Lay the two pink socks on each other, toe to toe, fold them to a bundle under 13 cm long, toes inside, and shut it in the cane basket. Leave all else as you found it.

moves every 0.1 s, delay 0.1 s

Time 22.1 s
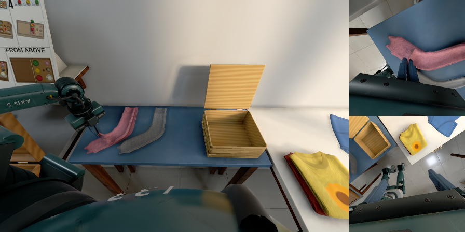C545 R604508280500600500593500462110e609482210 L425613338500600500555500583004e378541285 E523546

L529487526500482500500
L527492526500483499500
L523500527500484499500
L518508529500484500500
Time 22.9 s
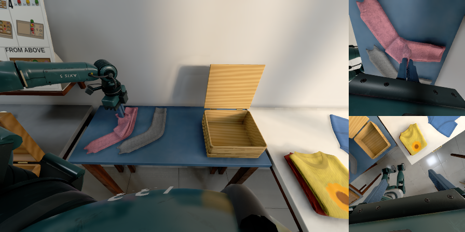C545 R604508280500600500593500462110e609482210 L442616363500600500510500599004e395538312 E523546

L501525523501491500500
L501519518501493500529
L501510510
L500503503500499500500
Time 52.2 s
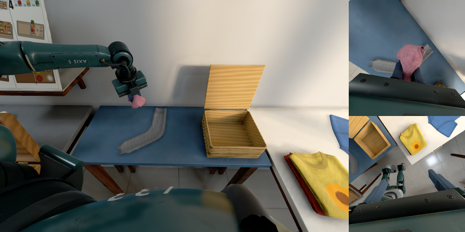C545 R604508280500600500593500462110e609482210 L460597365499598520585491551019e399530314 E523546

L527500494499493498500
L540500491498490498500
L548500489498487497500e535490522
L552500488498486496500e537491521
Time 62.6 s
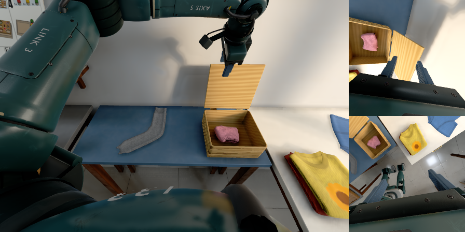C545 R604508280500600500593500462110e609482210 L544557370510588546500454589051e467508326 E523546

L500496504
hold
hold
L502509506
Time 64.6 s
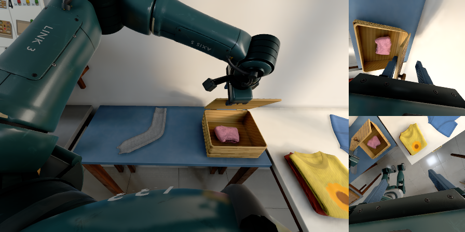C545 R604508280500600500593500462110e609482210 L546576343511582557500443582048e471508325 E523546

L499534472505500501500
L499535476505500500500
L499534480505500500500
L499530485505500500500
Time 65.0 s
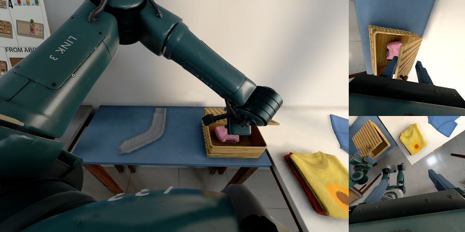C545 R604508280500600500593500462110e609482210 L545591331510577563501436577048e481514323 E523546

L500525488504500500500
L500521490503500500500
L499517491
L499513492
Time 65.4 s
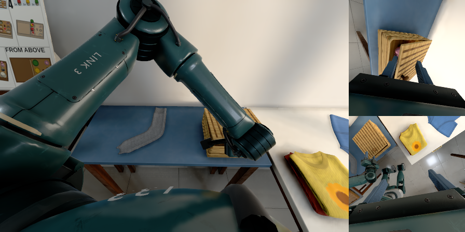C545 R604508280500600500593500462110e609482210 L545601326510573567501432573048e487520322 E523546

L499508492
L499504495
hold
hold
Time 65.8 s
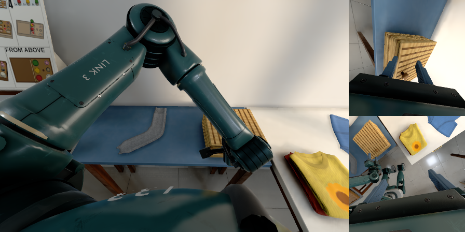C545 R604508280500600500593500462110e609482210 L545605324510573567501432573048e489522322 E523546

hold
L500498493
L500495487500500500512
L500487487497500500500
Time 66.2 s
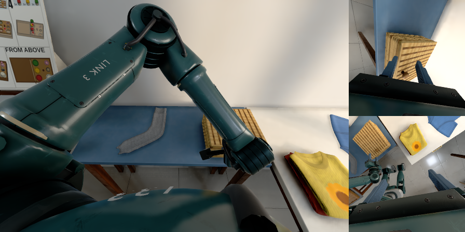C545 R604508280500600500593500462110e609482210 L545604321511573567501432574049e490522321 E523546

L500477490493500500526e490483501
L500468491490500500500
L500463491489500500523
L500462492488500500500
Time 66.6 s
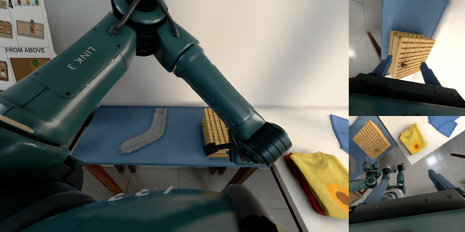C545 R604508280500600500593500462110e609482210 L545591316511581557501442582083e483514322 E523546

L500463492488500500516
L500468493490500500500
L501475495493500500500
L501486497496500500500
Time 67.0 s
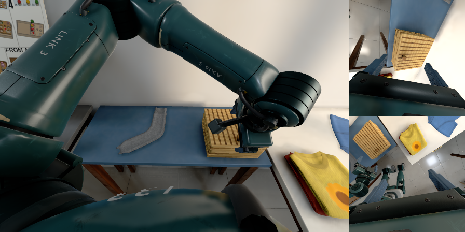C545 R604508280500600500593500462110e609482210 L545577313511589544501455590099e476509323 E523546

L500496499
hold
hold
hold
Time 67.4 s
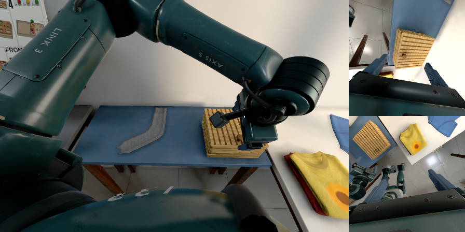C545 R604508280500600500593500462110e609482210 L545576313511590543501457590099e475508323 E523546

hold
hold
hold
hold
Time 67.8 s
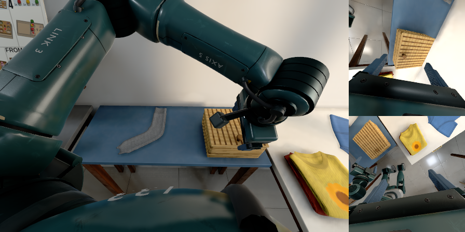C545 R604508280500600500593500462110e609482210 L545576313511590543501457590099e475508323 E523546

hold
hold
hold
hold
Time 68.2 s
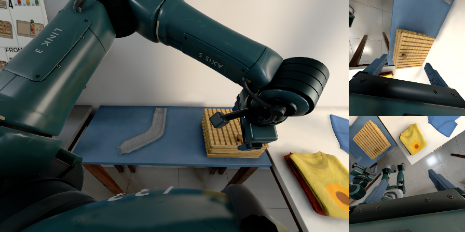C545 R604508280500600500593500462110e609482210 L545576313511590543501457590099e475508323 E523546

done
